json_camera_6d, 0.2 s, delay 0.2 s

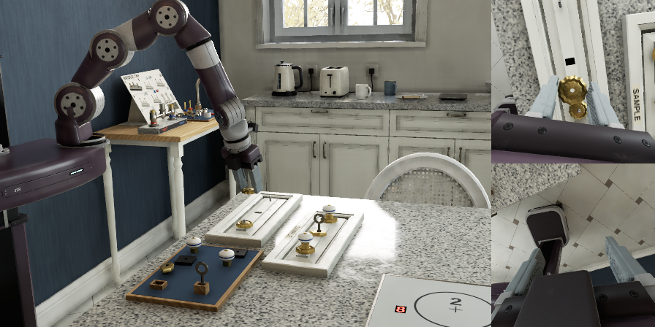R -474 46 995, 3 97 24, -50 22 -83, 94. L 12 60 1619, 24 85 48, 77 14 -63, 44. Base. Camera 551, -3 -97 -24
{"right": {"position": [-0.474, 0.046, 0.995], "rotation": [0.863, 0.093, -0.496, -0.504, 0.221, -0.835], "gripper": 0.094}, "left": {"position": [0.012, 0.060, 1.619], "rotation": [0.596, -0.515, 0.616, 0.768, 0.140, -0.625], "gripper": 0.044}, "base": [0.000, 0.000, 0.000]}

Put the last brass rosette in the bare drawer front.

{"right": {"position": [-0.474, 0.046, 0.995], "rotation": [0.863, 0.094, -0.496, -0.504, 0.220, -0.835], "gripper": 0.094}, "left": {"position": [0.054, 0.034, 1.728], "rotation": [0.415, -0.549, 0.725, 0.892, 0.088, -0.443], "gripper": 0.036}, "base": [0.000, 0.000, 0.000]}
